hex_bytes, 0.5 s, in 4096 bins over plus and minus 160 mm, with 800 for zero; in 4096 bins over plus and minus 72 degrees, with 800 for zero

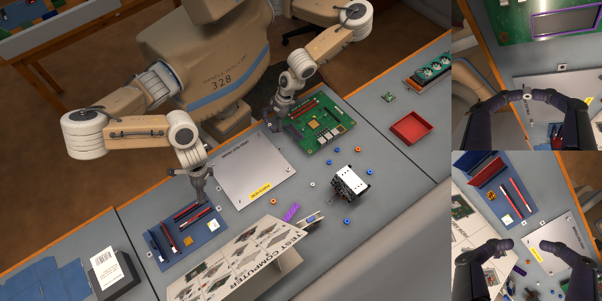R -140 872 336, 0 100 0, 3 0 100, 38, tips 0 -28 130, 0 27 130. L 83 1003 629, -30 94 -16, 47 0 -88, 9, tips 0 14 129, 0 -12 130. Base. Camera 1866, -7 88 47, 100 8 0

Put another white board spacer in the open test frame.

7FF8017FF800800800B0C8008008008008008006847AC95E8557F38E1FFF800800800800800800800800800
